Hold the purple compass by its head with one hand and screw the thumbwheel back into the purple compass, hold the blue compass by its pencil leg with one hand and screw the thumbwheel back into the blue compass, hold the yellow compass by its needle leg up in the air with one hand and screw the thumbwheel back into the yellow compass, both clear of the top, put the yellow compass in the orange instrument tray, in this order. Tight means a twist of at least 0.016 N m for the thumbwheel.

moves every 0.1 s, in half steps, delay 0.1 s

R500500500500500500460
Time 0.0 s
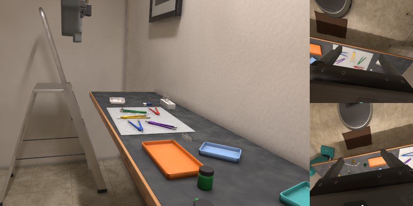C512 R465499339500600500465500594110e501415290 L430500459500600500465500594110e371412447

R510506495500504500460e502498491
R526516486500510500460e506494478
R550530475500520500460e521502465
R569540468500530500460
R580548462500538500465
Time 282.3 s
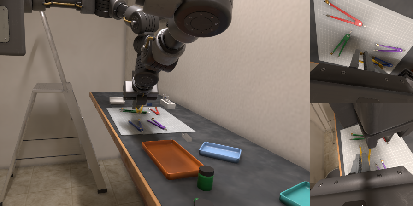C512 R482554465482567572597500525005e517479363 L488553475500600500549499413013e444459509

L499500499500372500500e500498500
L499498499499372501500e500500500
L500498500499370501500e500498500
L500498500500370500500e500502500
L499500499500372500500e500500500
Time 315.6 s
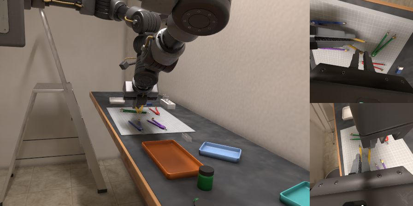C512 R482554465482567572597500525005e516479363 L488553475500600500471500596013e444461510

hold
hold
L500502500
hold
hold
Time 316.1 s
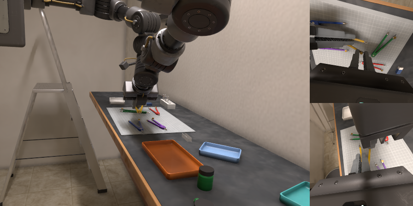C512 R482554465482567572597500525005e516479363 L488553475500600500471500596013e444461510

hold
L500500500500500500486
L500500497
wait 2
L500500500
hold
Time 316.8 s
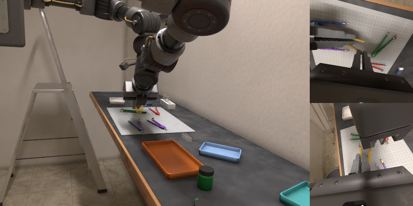C512 R482554465482567572597500524005e516479363 L488553475500600500471500596007e444461510

L500500500500526500500
L500500500500574500500
L500500500500612500500e504470493
L499500499500626500500
L499500499501630499500
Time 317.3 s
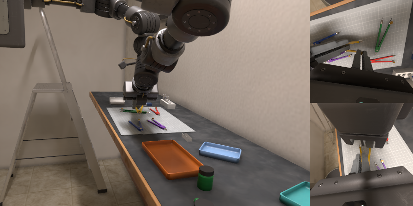C512 R482554465482567572597500524005e516479363 L488554475500600500524500597007e444458509

L500498500499630499500e504464487
L500500500500630500500
L500500500500630500500
L499500499501630499500
L500498500500630497500e502480491
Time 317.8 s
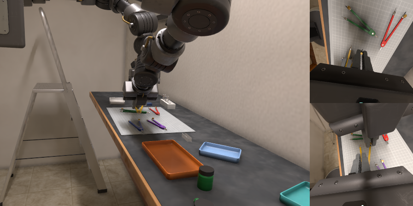C512 R482554465482567572597500524005e516479363 L488554475500600500598500520007e445450505

L500500500500628500500e501494499
L499500501500628500500e500504503
L499502501500628500500e499502501
L500500500499630499500e499498501
L500498500500628500500e499498501
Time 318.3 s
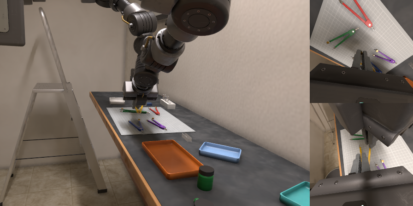C512 R481554465482567572597500524005e516479363 L488554475500600500561500421006e446448504

L500498500501630499500e500498500
L499500499501630499500e500498500
L500500500499630499500e499498501
L500500500500628500500e499500501
L500500500500630500500e500502503
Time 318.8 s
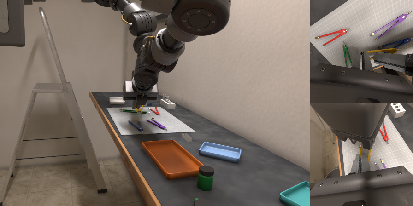C512 R482554465482567572597500524005e516479363 L488554475500600500455500411006e446448504

L500498500500602500500e500506506
L499500499500554500500
hold
hold
hold
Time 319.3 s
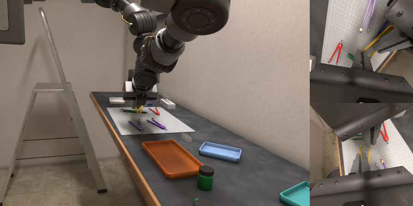C512 R481554465482567572597500525005e516478363 L488554475500600500414500449006e446448504

L500498500499500501510
L500498500500500500507
L500500500
hold
L500500500500474500500
L500500500497426500500
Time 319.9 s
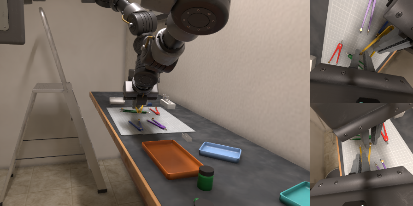C512 R482554465482567572597500525005e516478363 L488554475500600500414500449013e446448504

L499500501497388500500
L499500501500374500500
L499498501501372501500
L500498497500370500500
L501500499500370500500
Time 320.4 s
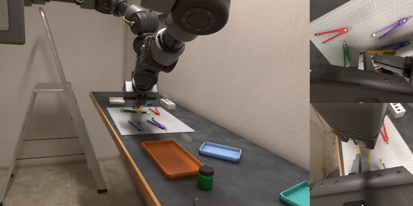C512 R482554465482567572597500525005e516478363 L488553475500600500483500401013e445455508

L500500500500370500500e499524507
L499500501499370501500
L500498500499370501500
L499498499500372500500
L499500499501370501500
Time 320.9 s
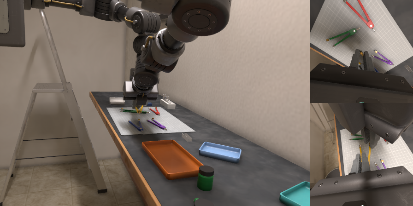C512 R482554465482567572597500525005e516479363 L488553475500600499582499442013e443463511

L499500499500370500500
L500500500499372501500e507450490
L499500501499372501500
L499496504501370501500e507466493
L499500499499370501500
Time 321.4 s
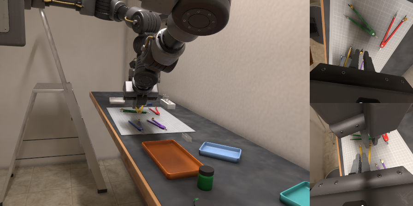C512 R482554465482567572597500525005e516479363 L488553475500600500588500548013e444461510

L501498501500370500500e503490497
L499502501500370500500e501494499
L499500499500370500500
L499500499500398500500
L500500500500444500500
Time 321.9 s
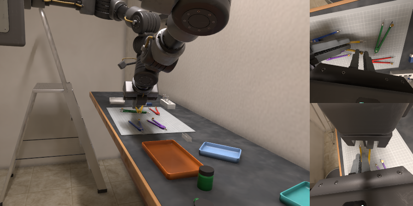C512 R482554465482567572597500525005e516479363 L488553475500600500495500600013e444461510

hold
hold
hold
L499498499500500500486
hold
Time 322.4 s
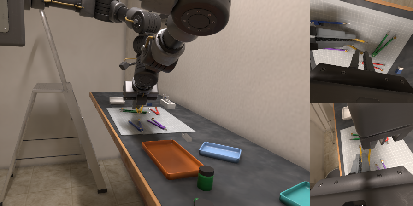C512 R482554465482567572597500525005e516479363 L488553475500600500471500596013e444463510

hold
L500500500
L500500500500528500500
L500500500500574500500e503476497
L500500500500612500500
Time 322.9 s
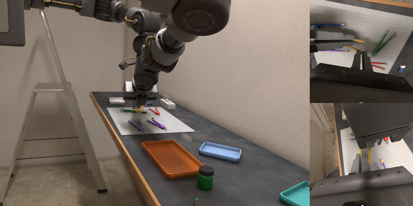C512 R482554465482567572597500525005e516479363 L488553475500600500483500598006e444463510

L500500500500626500500
L500496500500630500500e505464488
L500500500500630500500
L500500500500630500500
L499502499500628500500e505468483
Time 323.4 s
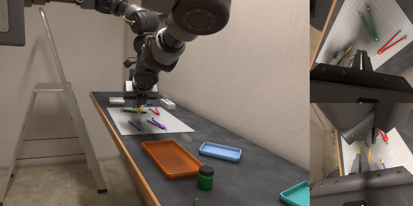C512 R482554465482567572597500525005e516478363 L488553475500600500579500561007e445455508

L500498500501630499500
L500498500501630499500
L500500500500628500500e502482489
L500500500500630500500e501496499
L500500500500630500500e500502503
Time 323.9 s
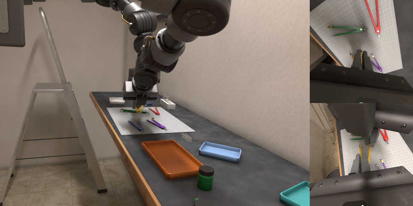C512 R481554465482567572597500525005e516479363 L488553475500600500589500455006e446448504

L500500500500628500500e500498500
L499502499500630500500e500500500
L501498499500630500500e499500501
L500500500500628500500e499498501
L500500500499628499500e500498500
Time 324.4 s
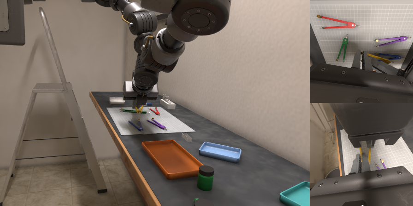C512 R482554465482567572597500524005e516478363 L488553475500600500499500400006e446448504

L500498500500630500500e499498501
L499500499500630500500e499504504
L499500499500604500500
L500498500500556500500e499500504
hold
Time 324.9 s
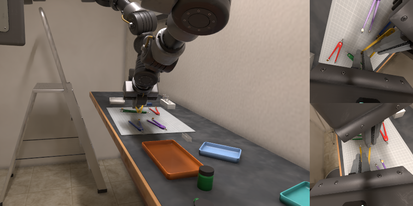C512 R482554465482567572597500525005e516478363 L488553475500600500415500447006e446447504

hold
hold
L500500500500500500510
L500500500500500500507
hold
hold
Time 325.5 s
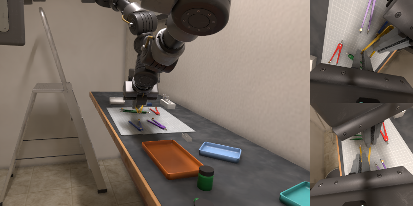C512 R482554465482567572597500524005e516479363 L488553475500600500413500450013e446448504

L500500500500472500500
L500500500500426500500
L500500500500388500500
L500500500500372500500
L499500501500370500500
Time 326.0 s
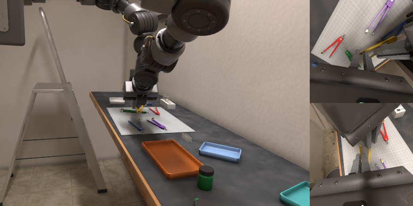C512 R482554465482567572597500525005e516479363 L488553475500600500442500419013e445451506

L499498501500370500500
L500498500500370500500e496526510
L499500499500370500500
L499500499500370500500e499514504
L497500500499370501500
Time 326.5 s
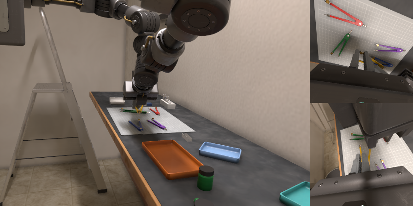C512 R482554465482567572597500525005e516479363 L488553475500600500549500413013e444459510

L500500500500372500500
L500500500500372500500
L500500500500370500500e504484496
L500500500499370501500e505464491
L500498500499370501500
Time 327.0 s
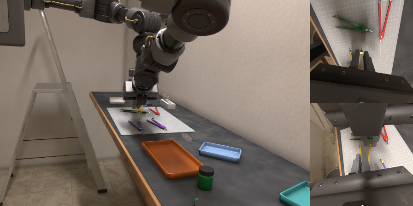C512 R482554465482567572597500525005e516479363 L488553475501600500600499505013e443463511

L499498499499372501500
L499500501500370500500e500498500
L499500501500370500500
L500500500500370500500e503488497
L499500499499370501500
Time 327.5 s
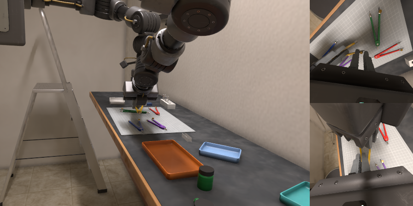C512 R482554465482567572597500525005e516479363 L488553475501600500539500592013e444461510

L500498500499398501500
L500500500499444501500
L499502501500482500500e501496499
L500500500
hold
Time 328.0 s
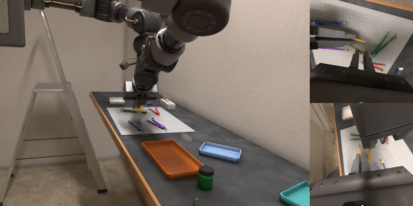C512 R482554465482567572597500525005e516479363 L488553475500600500470500595013e444463510

L499500499500500500486
hold
hold
hold
L500498500
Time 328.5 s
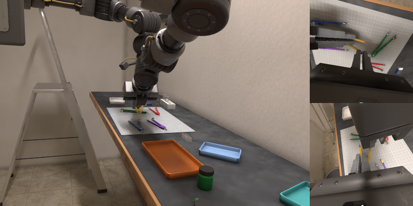C512 R482554465482567572597500524005e516479363 L488553475500600500470500595007e444462510

hold
L500500500500508500500
L500500500500550500500
L500500500500596500500
L500498500500622500500e504468493
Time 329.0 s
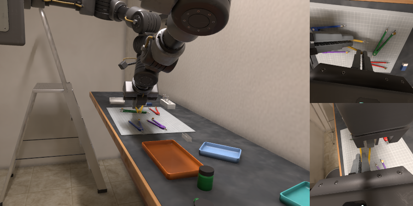C512 R482554465482567572597500524005e516479363 L488553475500600500492500600006e444461510

L500500500501628499500
L500498500501630499500
L500498500500630500500e505462486
L499500501500630500500
L500500500500630500500
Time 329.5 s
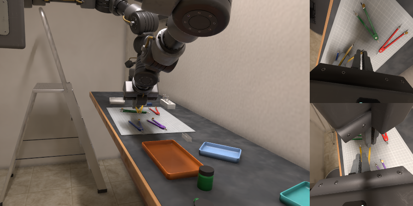C512 R482554465482567572597500525005e517479362 L488553475500600500586500552007e445454508

L500500500501630499500
L500498500501628499500
L500498500501628499500e501490496
L500500500500628500500e500500500
L499500501500628500500e500502503
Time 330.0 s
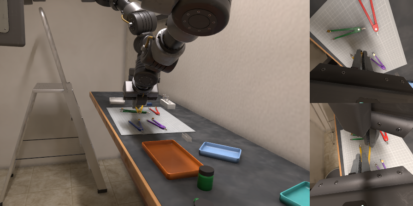C512 R482554465482567572597500524005e516479363 L488553475500600500584500445006e446447504

L499500501500630500500e499500501
L500498500500630500500e499500501
L500500500500630500500e500498500
L500498500500630500500e500496500
L500500500500630500500e500500500
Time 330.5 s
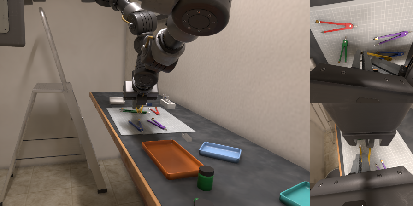C512 R482554465482567572597500525005e516479363 L488553475500600500487500401006e446447504

L500502500500628500500e500500500
L501498501499622499500e499498501
L500500500499578499500
L499500499500534500500
L500498500
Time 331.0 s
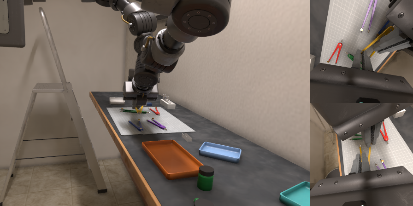C512 R482554465482567572597500524005e516479363 L488553475500600499414500449006e446447504

hold
hold
L500500500500498500510
L500500500500498500507
hold
hold
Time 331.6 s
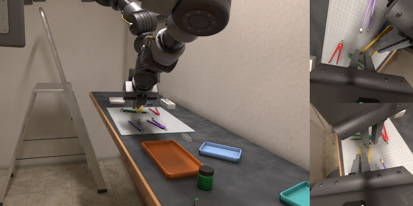C512 R482554465482567572597500525005e516479363 L488553475500600500414500450017e446447503

L500500500500476500500
L499500501500432500500
L499500501500396500500
L500500500500384500500
L500500500500382500500
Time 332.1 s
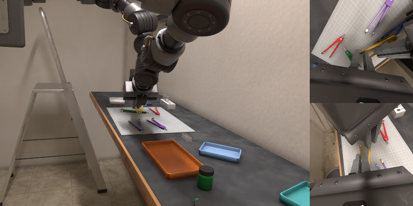C512 R482554465482567572597500525005e516479363 L488553475500600499440499420013e445450506

L500500500500380500500
L499500499500378500500
L499500499500378500500
L499500501500380500500
L500500500500380500500
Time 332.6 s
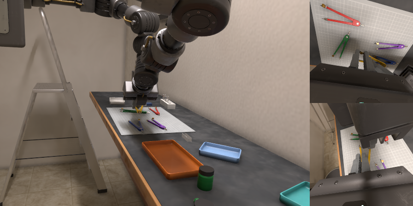C512 R482554465482567572597500525005e516479363 L488553475500600499539499408013e444459510

L500500500499380501500
L500500500499380501500
L500500500501380501500
L499502499501380501500e506464487
L499500499500380500500
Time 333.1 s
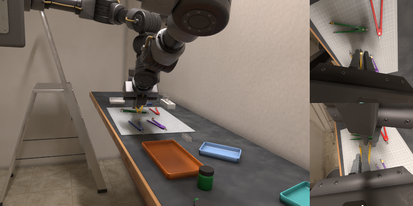C512 R482554465482567572597500525005e516479363 L488553475500600500599500487013e443466511

L499496501500380500500e504468496
L499500499497380500500
L501500501499380501500e501490496
L499502501499380501500e501494499
L500498500500382500500
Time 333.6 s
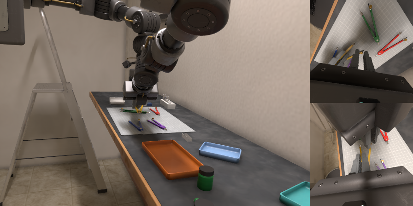C512 R481554465482567572597500525005e516479363 L488553475500600499561500579013e444461510

L499498499500404500500
L500500500500448500500
hold
L500500500500498500500e504472493
Le504474493
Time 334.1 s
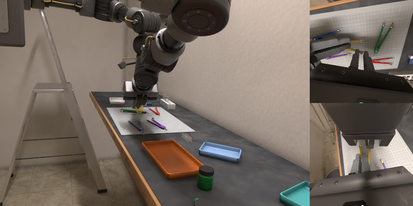C512 R482554465482567572597500525005e516479363 L488553475500600500502500600013e444463510

hold
hold
hold
L501502501
hold
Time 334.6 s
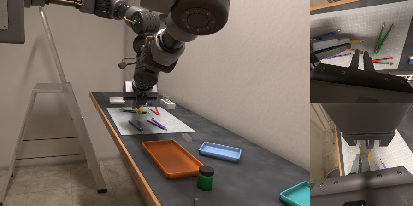C512 R481554465482567572597500525005e516479363 L488553475500600500502500600013e444459510

hold
hold
hold
L499500501500500500486
L499500499
hold
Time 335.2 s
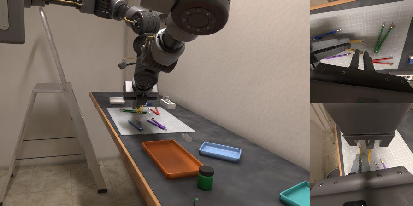C512 R482554465482567572597500525005e516478363 L488553475500600500502500600013e444460510

hold
hold
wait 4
L500500500500508500500
L500500500500542500500
L500500500500582500500
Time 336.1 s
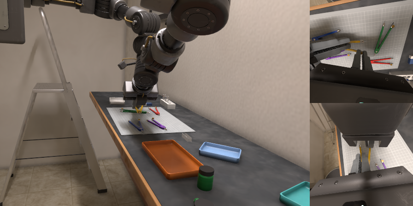C512 R482554465482567572597500524005e516478363 L488553475500600500504500600006e444460509

L499500499500606500500
L499498499500610500500e504468490
L499500499500610500500
L500498500500610500500
L500498500500610500500e505468486
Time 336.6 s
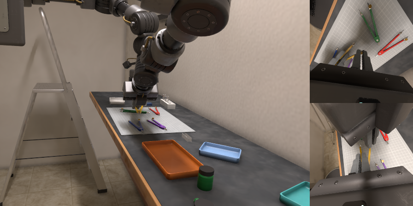C512 R481554465482567572597500524005e516479363 L488554475500600500577500564007e445454507

L499500501500612500500
L499500501501612499500
L497502500500612500500e501488493
L500498500500610500500e499500501
L500498500500602500500
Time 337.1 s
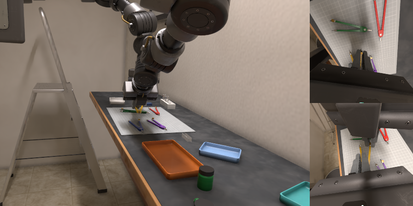C512 R481554465482567572597500525005e516479363 L488554475500600500596500474007e446448504

L500498500499566499500
L500500500500530500500
L500500500500506500500
hold
hold
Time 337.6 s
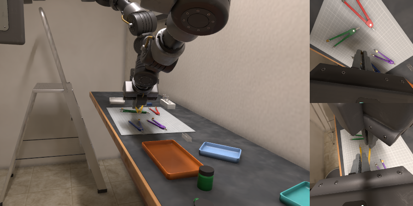C512 R482554465482567572597500524005e516479363 L488553475500600500572500431006e446447503

L499500501500500500510
L499500501500500500507
hold
L500500500
hold
